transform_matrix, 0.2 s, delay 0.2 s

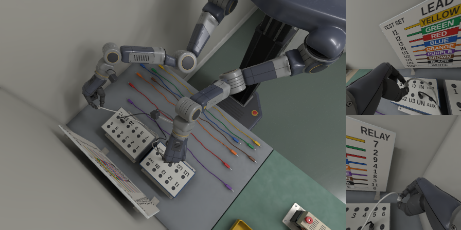R 746 -327 212, 30 28 -91, 90 -39 17, 0, tips 18 36 124, 19 57 126, 7 45 62, -10 43 56, -22 42 51. L 706 39 213, 21 -14 -97, -83 -55 -10, 0, tips 15 -36 124, 16 -57 126, 6 -45 63, -10 -43 56, -22 -42 51. Base. Camera 765 182 1082, -22 -26 -94, -68 73 -5
right matrix: 0.311 0.903 0.296 0.746 0.877 -0.393 0.276 -0.327 0.366 0.174 -0.914 0.212; gripper: 0.000; thumb: 0.018 0.036 0.124; index: 0.019 0.057 0.126; middle: 0.007 0.045 0.062; ring: -0.010 0.043 0.056; little: -0.022 0.042 0.051
left matrix: 0.522 -0.826 0.213 0.706 -0.820 -0.554 -0.141 0.039 0.234 -0.101 -0.967 0.213; gripper: 0.000; thumb: 0.015 -0.036 0.124; index: 0.016 -0.057 0.126; middle: 0.006 -0.045 0.063; ring: -0.010 -0.043 0.056; little: -0.022 -0.042 0.051
base: 0.000 0.000 0.000

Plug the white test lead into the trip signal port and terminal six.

right matrix: 0.309 0.903 0.298 0.763 0.776 -0.420 0.470 -0.319 0.549 0.086 -0.831 0.207; thumb: 0.021 0.053 0.118; index: 0.019 0.039 0.119; ring: -0.010 0.044 0.056; little: -0.022 0.041 0.051
left matrix: 0.475 -0.818 0.325 0.745 -0.718 -0.574 -0.394 0.016 0.509 -0.046 -0.860 0.209; thumb: 0.020 -0.060 0.114; index: 0.021 -0.032 0.115; ring: -0.010 -0.044 0.055
